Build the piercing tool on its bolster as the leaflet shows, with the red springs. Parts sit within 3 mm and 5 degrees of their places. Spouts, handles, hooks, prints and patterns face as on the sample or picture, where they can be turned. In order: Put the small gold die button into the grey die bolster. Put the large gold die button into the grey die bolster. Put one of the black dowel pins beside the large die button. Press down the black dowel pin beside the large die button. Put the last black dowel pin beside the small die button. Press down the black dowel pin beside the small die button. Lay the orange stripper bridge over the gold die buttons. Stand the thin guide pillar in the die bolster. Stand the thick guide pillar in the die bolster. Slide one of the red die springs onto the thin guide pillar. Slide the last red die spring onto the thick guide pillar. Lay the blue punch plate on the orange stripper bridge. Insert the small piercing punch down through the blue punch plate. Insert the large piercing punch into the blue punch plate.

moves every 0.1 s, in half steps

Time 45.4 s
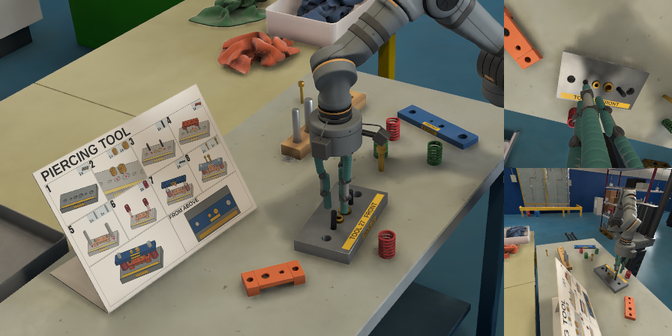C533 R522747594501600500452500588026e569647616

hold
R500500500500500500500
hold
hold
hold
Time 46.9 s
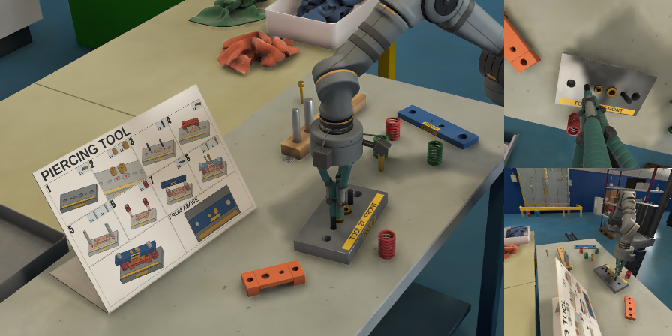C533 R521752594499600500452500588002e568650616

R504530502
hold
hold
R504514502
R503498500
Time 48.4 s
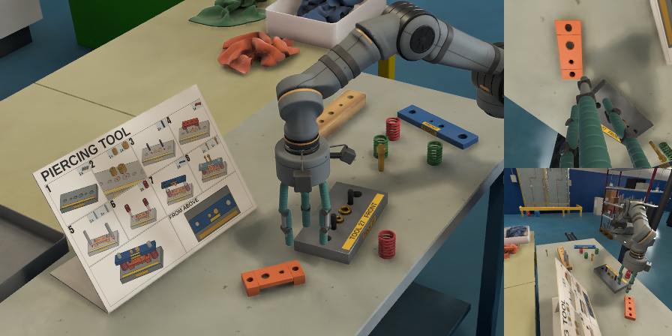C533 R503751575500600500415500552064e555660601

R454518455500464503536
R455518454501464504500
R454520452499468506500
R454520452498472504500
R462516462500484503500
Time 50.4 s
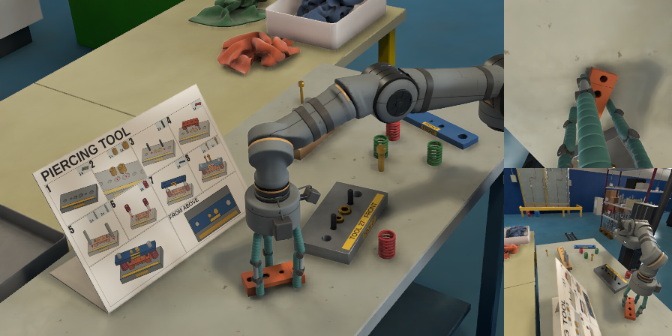C533 R488765561497600499403497526068e544682585

hold
hold
R500482500500502500500
R502462503500508500500
R510442515500530500500
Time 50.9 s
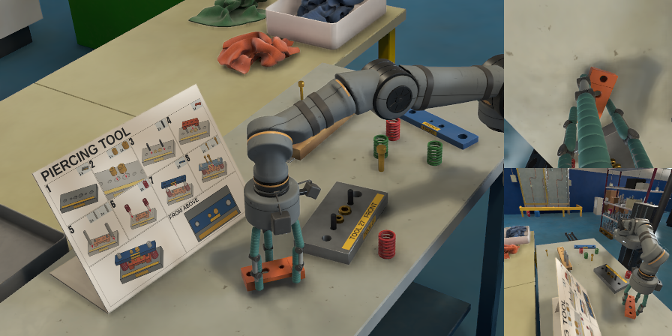C533 R488761561497600499405497531068e544680586

R522434528500556500500e518450529
R530444538500572500500e527448540
R533460545499576498500e525448541
R536472548499578498500
R537476547500580500500
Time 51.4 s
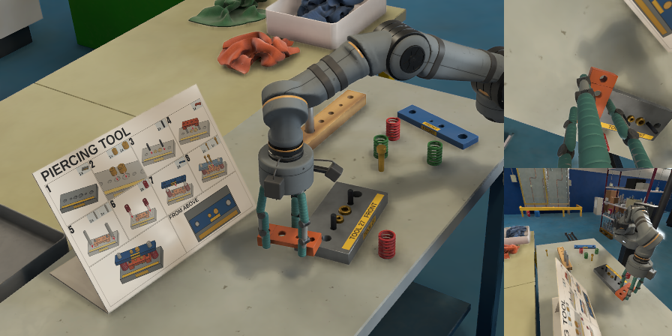C533 R496750573496600501446498584068e551666596

R540480547502578499500
R540482550500578497500
R540486550499580498500
R540486550499580498500
R541486552500580497500
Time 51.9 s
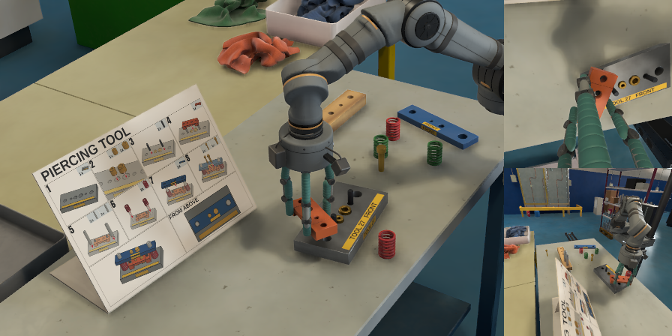C533 R507746586498600502517498599068e559656607

R540486550500580497500
R540490550502580499500
R541490552502578499500
R544492555499574498500
R542494553499566498500
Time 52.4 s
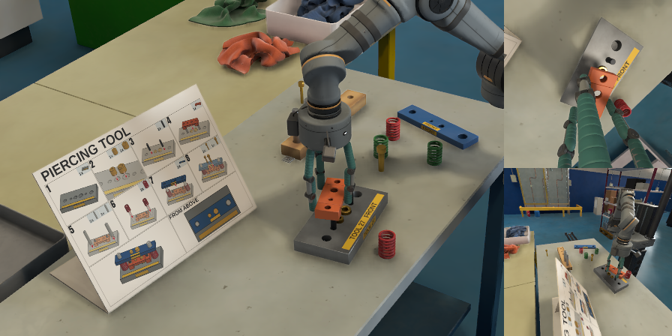C533 R518745600500600502577498563068e567649617

R536502545500542497500
R525506531
R513506513502502499500
R504500505
R500496500500500500500
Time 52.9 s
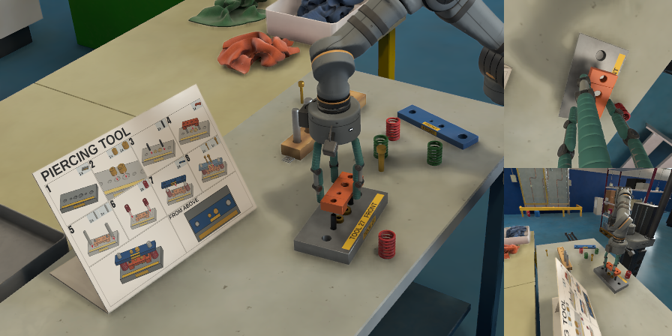C533 R522746605501600503585497553068e571646622

hold
R500498500
R500506500e497510502
R500512500
R500516500
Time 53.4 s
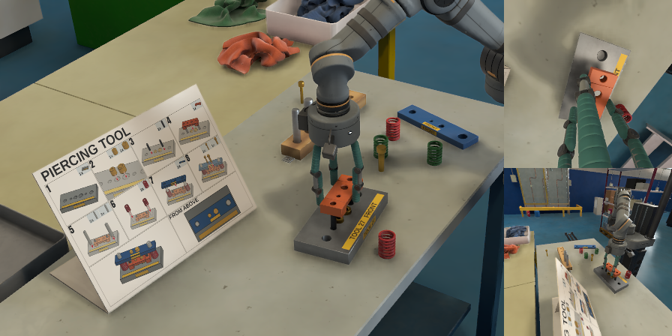C533 R522749605501600503585497553068e570648622

R502520499
R502526499
R501530502
R501530502499502498500
R500532500
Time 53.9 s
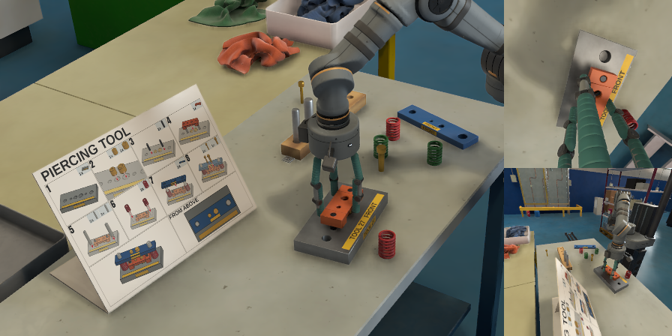C533 R522756605502600503585497552068e567651621

R502530499
R503526500
R503526500
R503532500
R503532500
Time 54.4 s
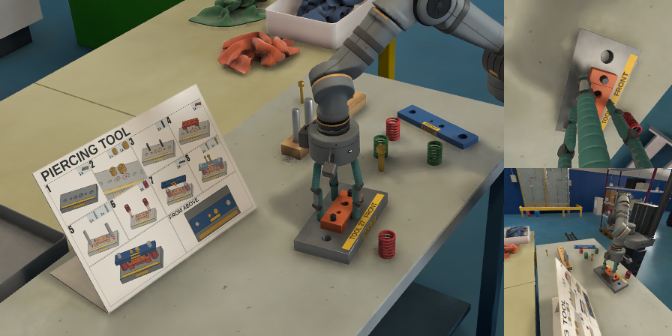C533 R522758605502600503585497552068e566653621

hold
hold
R503522500
R503512500
R503504500
R503500500498500501519
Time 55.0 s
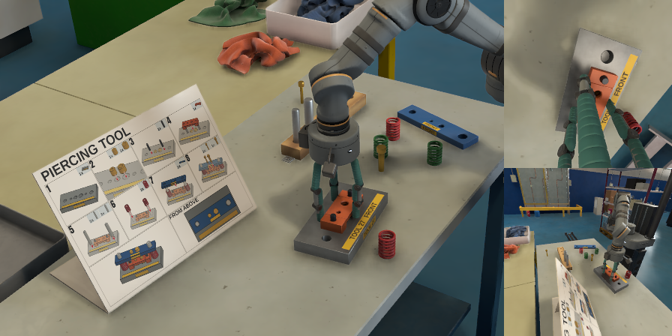C533 R522758605502600503585497552068e567652621

R503498500
hold
hold
hold
hold
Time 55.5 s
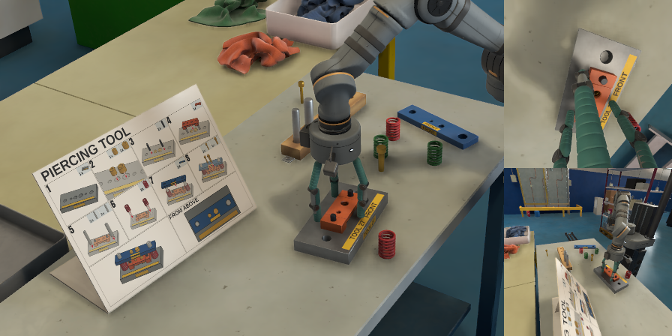C533 R522758605501600502585498552087e567652621

hold
hold
R498482501
R498464504500500500460
R493450526500500500460
R487448554500498500460
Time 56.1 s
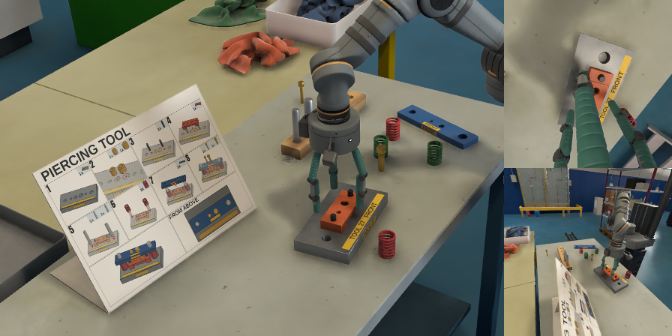C533 R522751607501600502585498552081e569649623

R480454580499498498460
R478462594499498498464
R477468600
R477472600
R476476601498500501500
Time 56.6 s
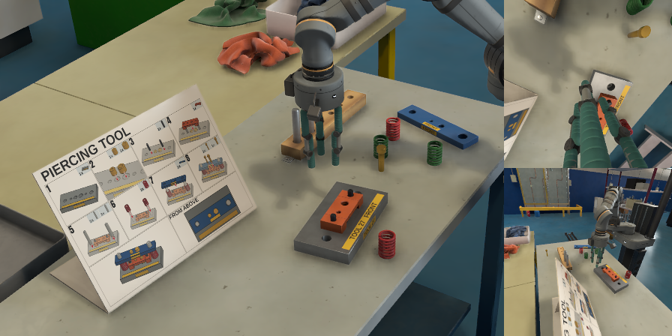C533 R516741632502600501584498554038e570647637

R476478601500498503500
R476478601
R476478601500498500500
R476480601
R476482601
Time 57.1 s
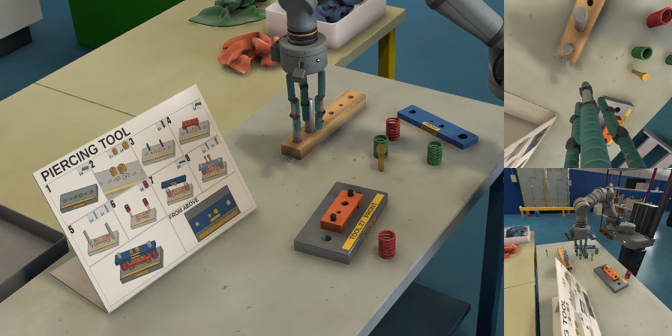C533 R510735659501600500584500555038e566650651

R476484596501498502500
R479490586
R484500566
R490506542500500500500
R494506518
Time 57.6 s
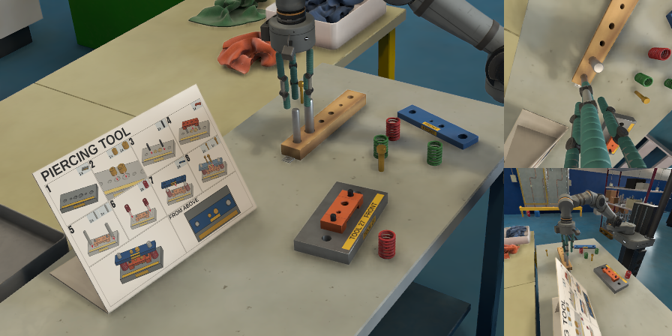C533 R505733679500600499583500556038e561658660

hold
hold
hold
R498516501501500502500
R498530501
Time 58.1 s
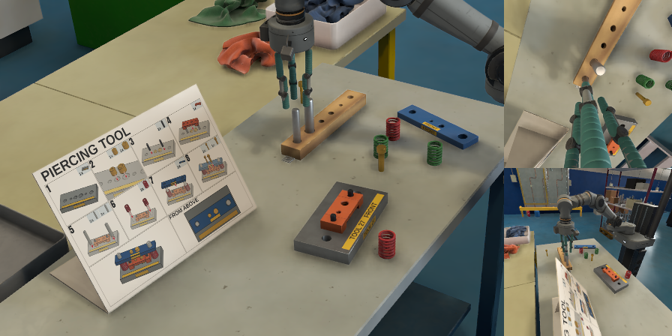C533 R505735680500600500583500556038e560659661

R498538501
R498538501
R499536498
R502530499501502502469
R501518502
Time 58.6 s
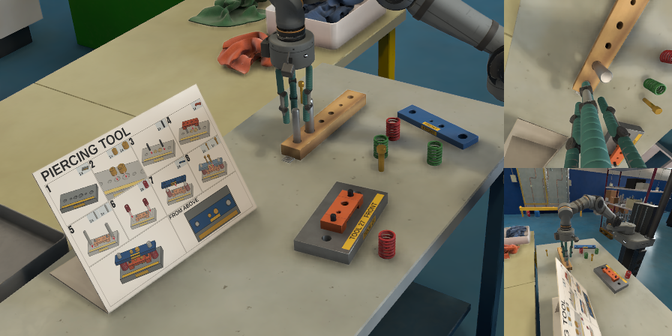C533 R505744680500600500583500555036e560661661

R500508500500500500500
hold
hold
hold
R500482500
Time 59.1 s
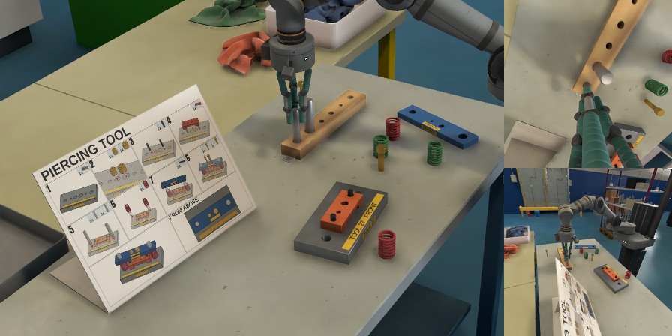C533 R505745680500600500583500555017e560661661

R500464500
R500448500
R501442494
R504446469500496500500
R507458438500492500500
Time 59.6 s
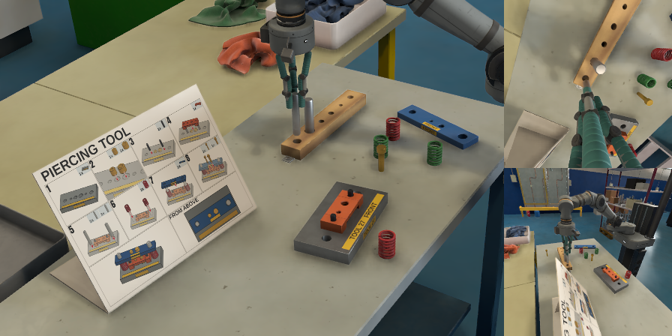C533 R505733678499600500583501556016e561657659

R510468413502488499500e519468457
R513474400502484499500
R513480395499482498500
R514482392497482500500
R512484393499482498500
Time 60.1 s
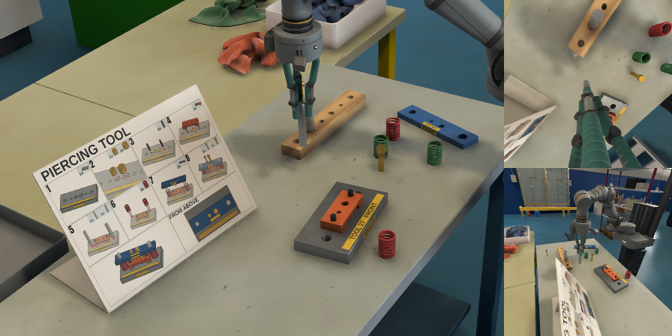C533 R508727651499600501574500568016e567648646

R513486395499484498500
R512486393499484498500
R512486393500482500500
R512486393500482500500
R512486393499482498500
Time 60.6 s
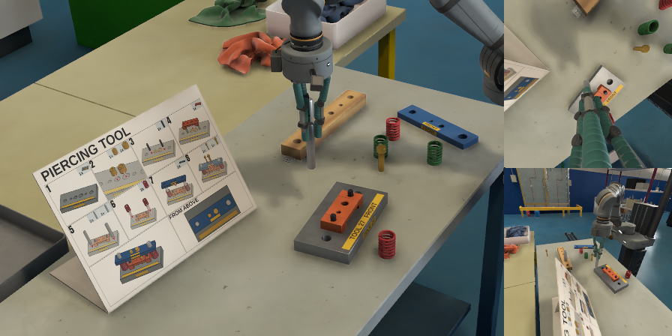C533 R511723623499600501562500578016e569644631

R513492395499482498500
R513498395500482500500
R513510395498482501500
R511526402497484500500
R509548418499486498500
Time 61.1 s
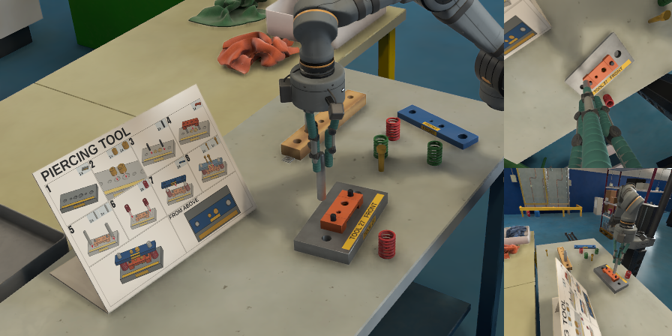C533 R514725595500600500548500588016e568645616

R505562442500490500500
R503556469
R503538490
R501518502
hold
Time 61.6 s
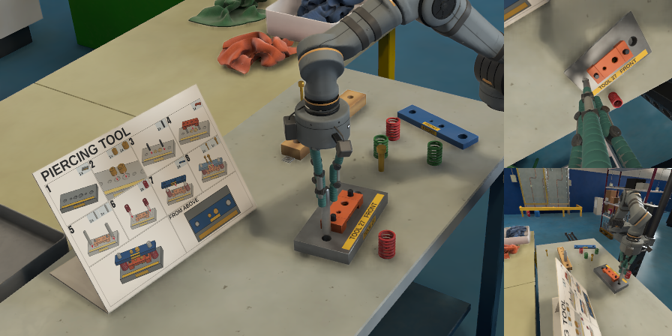C533 R515737587500600500544500590016e566649611

R500500500
hold
hold
R500506500
R500514500
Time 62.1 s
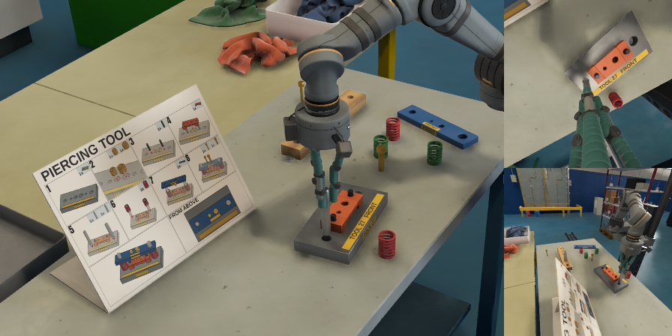C533 R515738586500600500544500590016e566649611

R502518499
R500518500
R500518500
R500518500
R500526500
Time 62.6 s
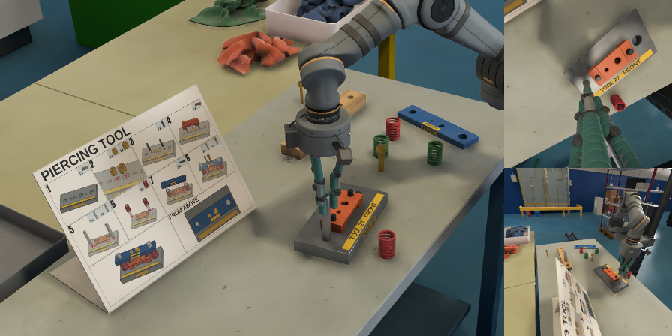C533 R515742586499600500544500590016e565650611

R500532500
R500538500
R500542500
R500540500e493524501
R500538500e493524501
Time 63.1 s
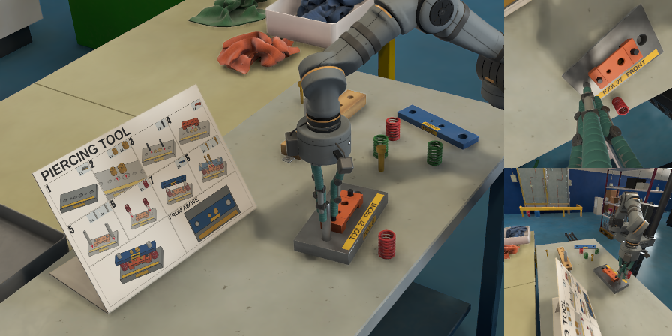C533 R515746586499600500545500590016e564653611

R501534502e494514499
hold
hold
hold
R501524502
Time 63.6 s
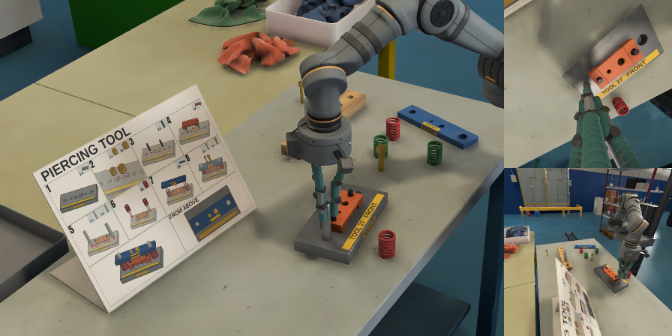C533 R515746586499600500544501590016e565653611

R501516502
R501506502
R501500502500500497515
R501498502
hold
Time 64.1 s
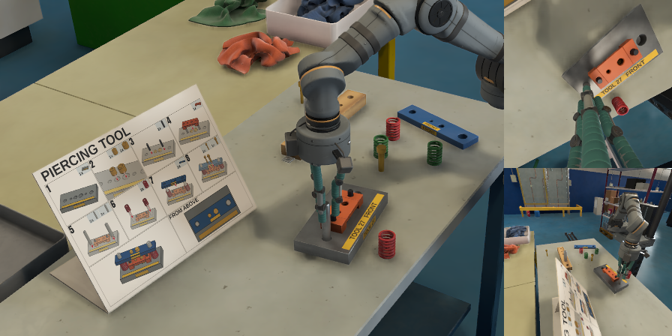C533 R515746586500600500545500590026e565653611

hold
hold
hold
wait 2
R500484500
R500466500
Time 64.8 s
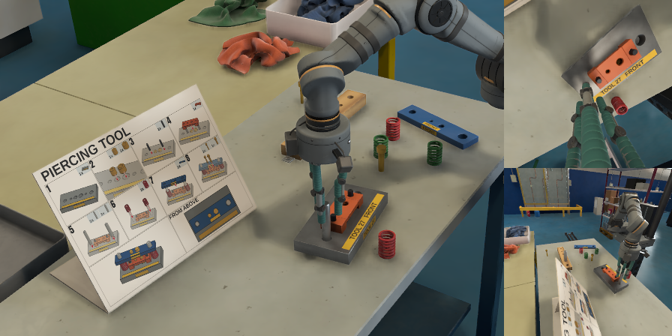C533 R515744586500600500545500590032e565652611

R499452498
R500448500500500500510
R500462516
R499478534
R499490560500498500500
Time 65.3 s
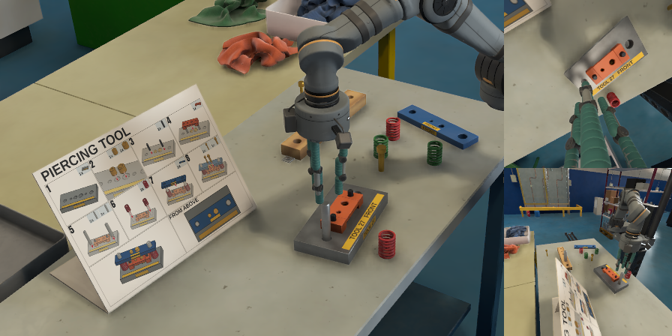C533 R515734590500600500544500590042e567648614

R498494581
R498496597500498500500
R497496602
R498496604500498497500
R497496605500496497500
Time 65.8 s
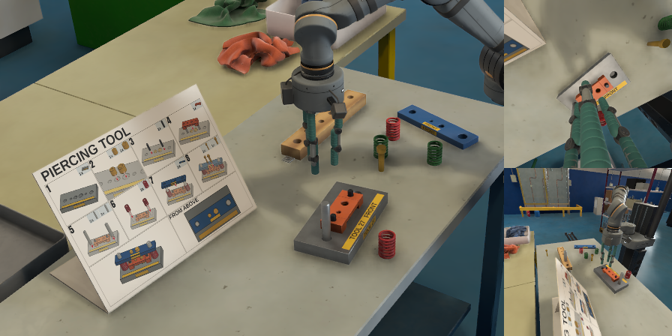C533 R515732614500600500542500591042e570645628

R497498605
R498498604501498502500
R498496604501498502500
R498496604500496500500
R497498602
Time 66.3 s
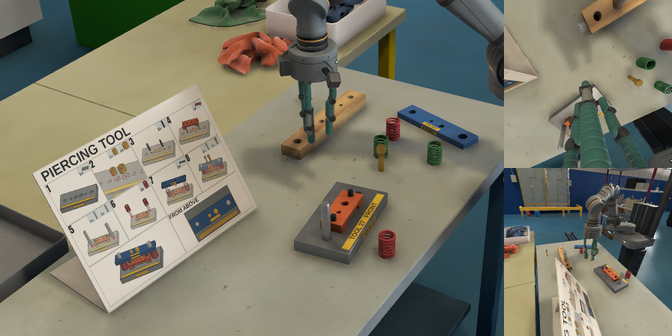C533 R514731643500600499540501592042e571645643

R495496603502498499500
R497496602502498499500
R498498604500498500500
R498500607500498500500
R497500605501496502500
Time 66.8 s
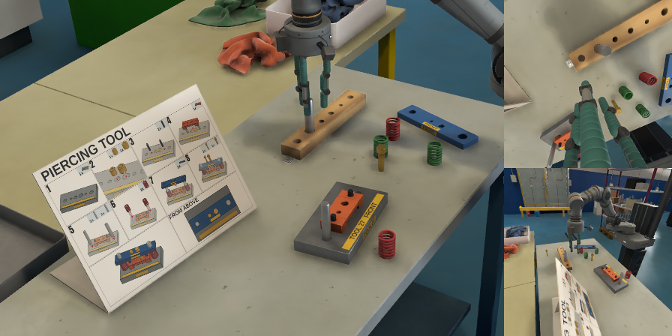C533 R514730671501600499538501593042e570649657

R498504597
R497508587
R497512564
R497514538
R500508516
